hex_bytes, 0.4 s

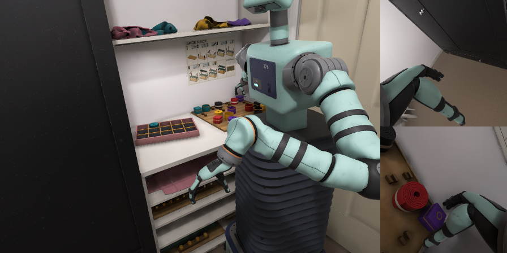R 347 530 1761, 16 98 12, -59 0 81, 78, tips 13 -6 105, 17 85 106, 3 84 105. L 17 427 509, 0 100 0, 97 0 24, 81, tips 13 10 103, 18 -89 104, 3 -90 105. Base. Camera 590, -4 40 92, 100 9 0

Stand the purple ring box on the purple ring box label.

81B7FA89E7FF8017FB08D8008008008008008008008008008057FD800800800800000800800800800800800800800800800800800
